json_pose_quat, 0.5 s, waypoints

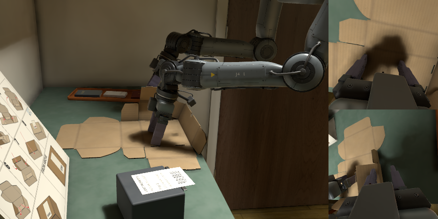R 517 -159 901, 53 21 -82, 1 -97 -24, 42. L 517 51 818, 27 0 -96, 0 -100 0, 90. Base. Camera 624 1017 1242, -13 -93 -33, -99 13 2
{"right": {"position": [0.517, -0.159, 0.901], "rotation": [0.118, -0.954, 0.030, -0.274], "gripper": 0.042}, "left": {"position": [0.517, 0.051, 0.818], "rotation": [0.000, 0.991, 0.001, 0.135], "gripper": 0.090}, "base": [0.000, 0.000, 0.000]}

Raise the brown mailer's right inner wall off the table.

{"right": {"position": [0.518, -0.133, 0.971], "rotation": [0.007, -0.982, -0.003, -0.191], "gripper": 0.047}, "left": {"position": [0.513, 0.052, 0.822], "rotation": [0.001, 0.992, 0.001, 0.129], "gripper": 0.076}}
